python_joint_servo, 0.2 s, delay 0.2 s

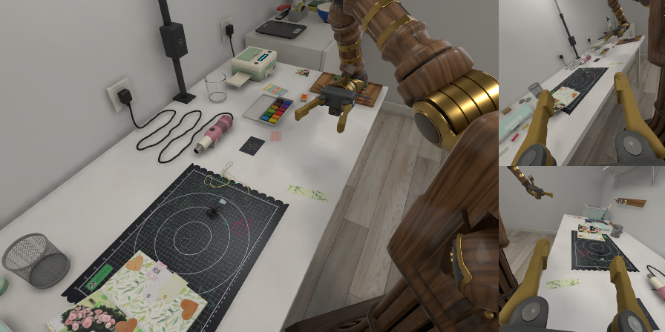R joints 154 57 -86 116 54 -109 -4, 155 -462 182, 78 62 -7, 61 -78 -10, 100. L joints 125 37 18 101 49 -68 32, 442 123 226, -7 -100 -7, -99 8 -10, 100. Torso joints 304. Camera 455 45 608, -16 -68 -72, -97 26 -3
right.servo_j([2.681, 0.999, -1.506, 2.019, 0.941, -1.905, -0.062])
right.gripper.move(0.100)
left.servo_j([2.182, 0.637, 0.316, 1.771, 0.856, -1.188, 0.554])
left.gripper.move(0.100)
torso.move(0.304)

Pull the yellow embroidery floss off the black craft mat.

right.servo_j([2.683, 0.989, -1.511, 2.025, 0.940, -1.909, -0.059])
left.servo_j([2.188, 0.637, 0.317, 1.776, 0.857, -1.186, 0.556])
torso.move(0.309)
